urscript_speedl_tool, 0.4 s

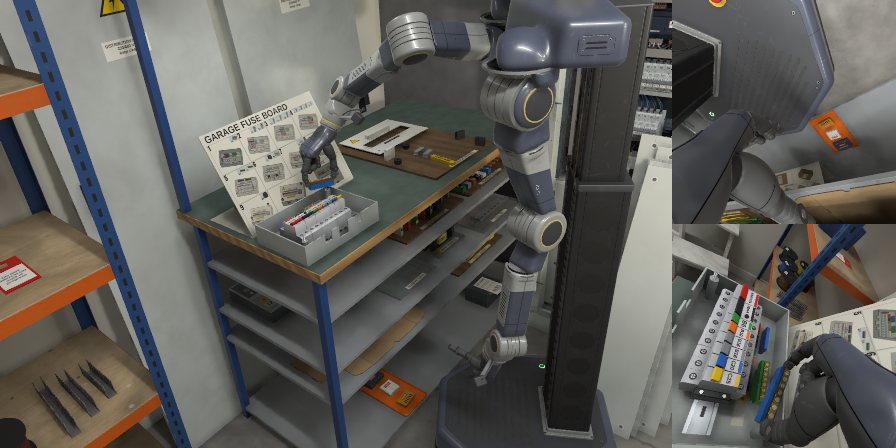R -109 640 1369, 0 100 0, -87 0 -49, 44, tips 15 7 124, 15 87 125, 7 44 65, -10 41 58, -22 41 52. L 231 1104 1115, -59 38 72, -50 -87 5, 96, tips 15 12 123, 21 -106 124, 4 -106 125, -13 -107 122, -28 -104 102. Base. Camera 1616, -5 50 87, 99 10 0

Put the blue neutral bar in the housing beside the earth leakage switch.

speedl(in_tool([0.051, 0.226, 0.000, -0.01, -0.01, -0.53]), a=5) # right
rq_move(179) # right
set_thumb([0.000, 0.000, 0.000]) # right
set_index([0.000, 0.000, 0.000]) # right
set_middle([0.000, 0.000, 0.000]) # right
set_ring([0.000, 0.000, 0.000]) # right
set_little([0.000, 0.000, 0.000]) # right
speedl(in_tool([0.000, 0.000, 0.000, 0.00, 0.00, 0.00]), a=5) # left
rq_move(0) # left
set_thumb([0.000, 0.000, 0.000]) # left
set_index([0.000, 0.000, 0.000]) # left
set_middle([0.000, 0.000, 0.000]) # left
set_ring([0.000, 0.000, 0.000]) # left
set_little([0.000, 0.000, 0.000]) # left
set_base([0.000, 0.000, 0.000])
